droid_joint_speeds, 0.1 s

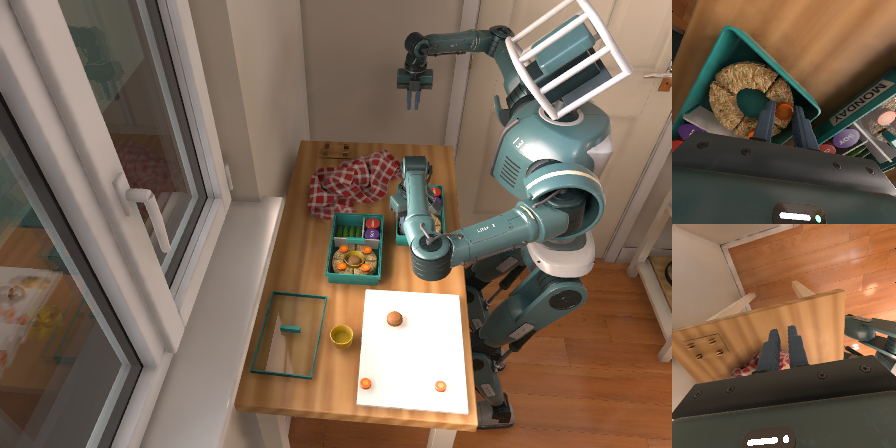R joints 120 84 -108 115 -82 100 -58, 359 -400 154, -1 -1 -100, -100 1 1, 13. L joints 82 27 -89 115 -98 91 27, 363 55 44, 0 0 -100, 87 49 0, 24. Torso joints 417. Base. Camera 438 1136 1099, 9 -71 -70, -100 -10 -3

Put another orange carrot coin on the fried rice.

[0.00, 0.00, 0.00, 0.00, 0.00, 0.00, 0.00, 0.89, 0.00, 0.00, -0.01, 0.01, -0.01, 0.00, 0.01, 0.80, 0.000, 0.000, 0.000, 0.00]
